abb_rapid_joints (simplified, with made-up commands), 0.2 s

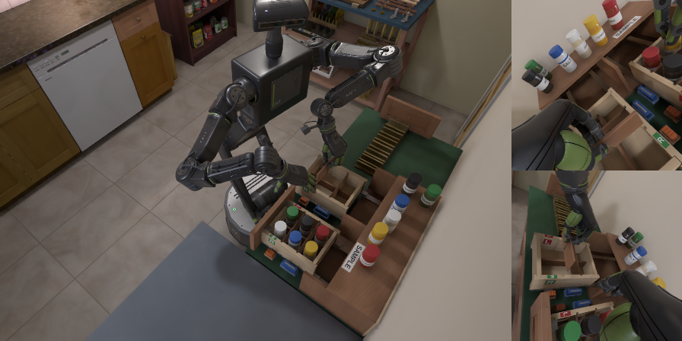R joints 47 63 -23 115 97 -87 -19, 408 -259 264, 0 1 -100, 48 88 0, 96, tips 15 -12 123, 21 106 124, 4 106 125, -13 107 122, -28 104 102. L joints 109 10 -105 118 68 -81 116, 388 -45 200, -7 -6 -100, -100 -4 7, 0, tips 17 -41 124, 21 -57 123, 5 -55 121, -10 -40 66, -21 -39 60. Torso joints 457. Base. Camera 823 -783 1213, -46 40 -79, 66 75 -1
T_ROB_R: MoveAbsJ [47.4,62.8,-22.8,114.8,97.0,-87.4,-18.7], v10, fine, tool0;
T_ROB_R: g_MoveTo 96.0;
T_ROB_R: Set_thumb [14.9,-12.1,123.1];
T_ROB_R: Set_index [21.1,105.7,124.2];
T_ROB_R: Set_middle [3.9,106.3,125.3];
T_ROB_R: Set_ring [-12.5,106.7,121.6];
T_ROB_R: Set_little [-28.2,104.4,102.2];
T_ROB_L: MoveAbsJ [108.7,10.0,-105.0,118.2,68.4,-80.8,115.8], v10, fine, tool0;
T_ROB_L: g_MoveTo 0.3;
T_ROB_L: Set_thumb [17.1,-40.6,123.8];
T_ROB_L: Set_index [20.7,-56.8,122.9];
T_ROB_L: Set_middle [4.7,-55.0,120.6];
T_ROB_L: Set_ring [-9.8,-40.1,66.2];
T_ROB_L: Set_little [-21.5,-39.1,59.6];
Set_torso [456.8];
Set_base [0.0,0.0,0.0];

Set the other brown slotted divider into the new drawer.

T_ROB_R: MoveAbsJ [47.5,62.7,-22.9,114.9,96.9,-87.4,-18.5], v10, fine, tool0;
T_ROB_L: MoveAbsJ [107.0,9.3,-106.1,117.7,66.7,-80.7,117.5], v80, fine, tool0;
T_ROB_L: g_MoveTo 0.0;
T_ROB_L: Set_thumb [18.4,-58.7,116.6];
T_ROB_L: Set_index [20.5,-48.4,119.1];
T_ROB_L: Set_middle [4.9,-47.9,116.6];
T_ROB_L: Set_ring [-9.8,-40.2,65.8];
T_ROB_L: Set_little [-21.3,-39.1,59.7];
